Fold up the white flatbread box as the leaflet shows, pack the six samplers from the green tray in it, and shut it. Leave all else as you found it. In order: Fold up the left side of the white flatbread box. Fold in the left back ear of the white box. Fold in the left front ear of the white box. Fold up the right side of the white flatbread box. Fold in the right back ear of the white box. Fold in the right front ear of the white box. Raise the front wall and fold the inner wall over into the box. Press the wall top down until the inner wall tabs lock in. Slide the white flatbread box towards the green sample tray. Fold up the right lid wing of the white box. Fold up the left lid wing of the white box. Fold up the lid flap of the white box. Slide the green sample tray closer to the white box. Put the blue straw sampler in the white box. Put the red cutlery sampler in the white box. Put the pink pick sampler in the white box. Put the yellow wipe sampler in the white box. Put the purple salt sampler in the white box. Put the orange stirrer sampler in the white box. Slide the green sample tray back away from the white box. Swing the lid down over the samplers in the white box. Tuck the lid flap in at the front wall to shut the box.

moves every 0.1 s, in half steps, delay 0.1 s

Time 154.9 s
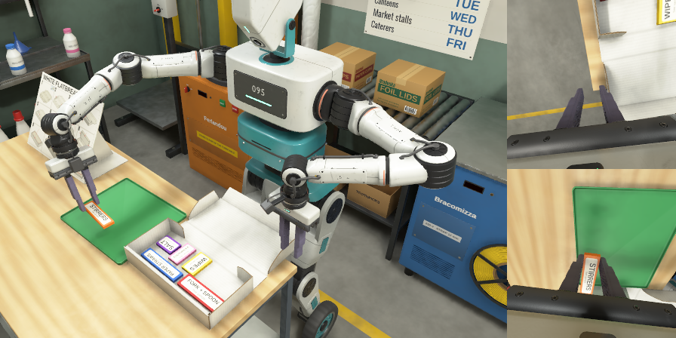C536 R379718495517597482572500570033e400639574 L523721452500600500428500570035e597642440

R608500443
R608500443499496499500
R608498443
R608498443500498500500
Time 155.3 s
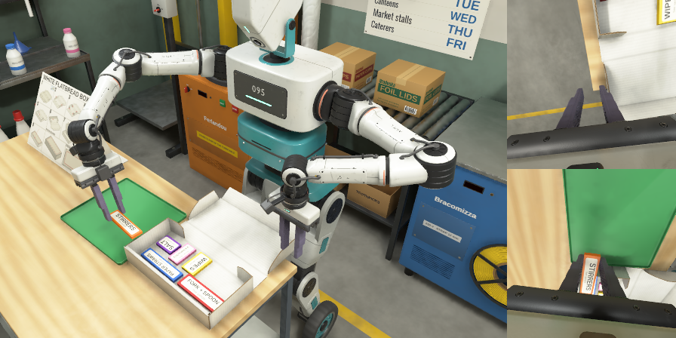C536 R403718483518597482570501571033e403636567 L523721452500600500428500570035e597642440

R608500443500498500500
R608500443
R608498443499498499500
R608498443499496499500
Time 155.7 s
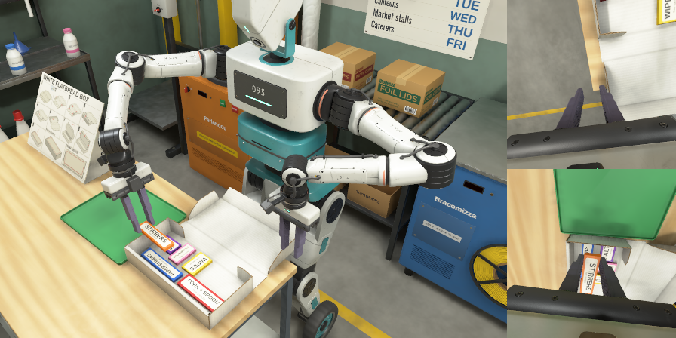C536 R427718471518597482570501572033e409634553 L523721452500600500428500570035e597642440

R608500443
R607500442500498500500
R606500443
R598504447499498499500
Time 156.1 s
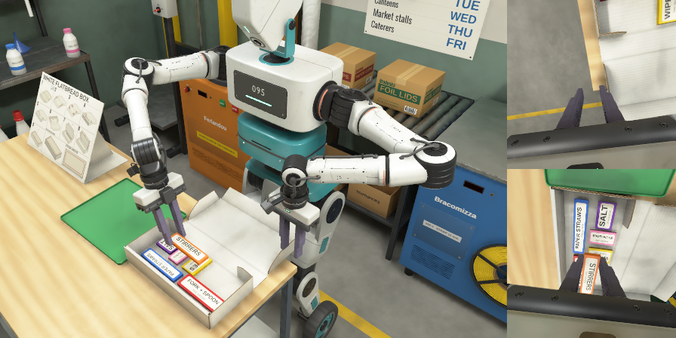C536 R451718458518597483568500573033e421634538 L523721452500600500428500570035e597642440

R575522460497498500500
R548540475
R522558488
R506568495
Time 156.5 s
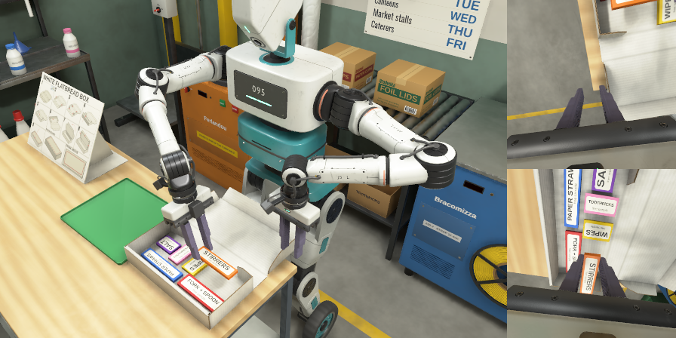C536 R465722451518597482567501574033e428637531 L523721452500600500428500570035e597642440

R499574499
R497570500500500500510
R500548500500500500508
R500522500
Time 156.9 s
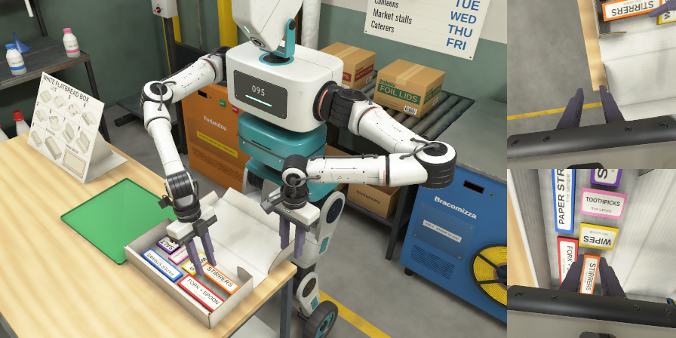C536 R466739450519597483567500574033e431648528 L523721452500600500428500570035e597642440

R500508500
hold
hold
hold
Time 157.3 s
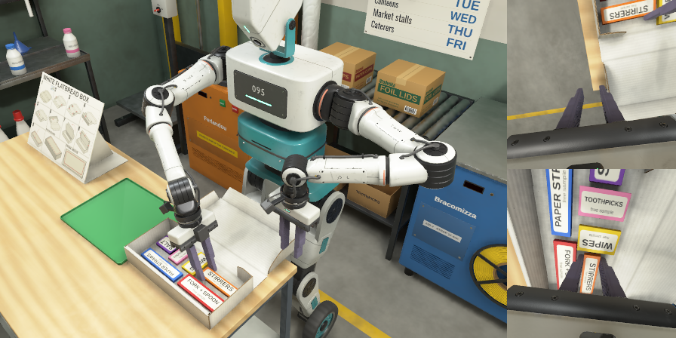C536 R466741450519597482567500574033e431649528 L523721452500600500428500570035e597642440

hold
hold
hold
hold
R500456500
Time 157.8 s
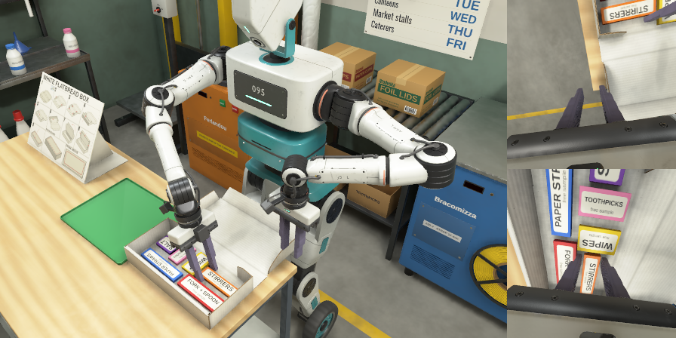C536 R466741450519597482567501574041e431649528 L523721452500600500428500570035e597642440

R499414501
R494406508
R492420518501498501488
R477448543503498503500e471452530
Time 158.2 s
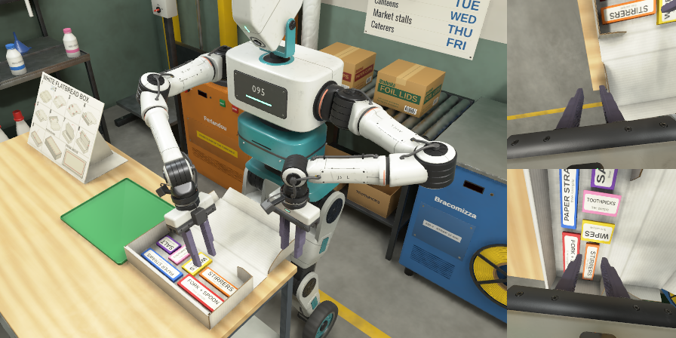C536 R465725451518597482567501574041e428640531 L523721452500600500428500570035e597642440

R461478569506500503500e457458545
R450500590507500505500
R444514601508498506500
R441518604508498506500
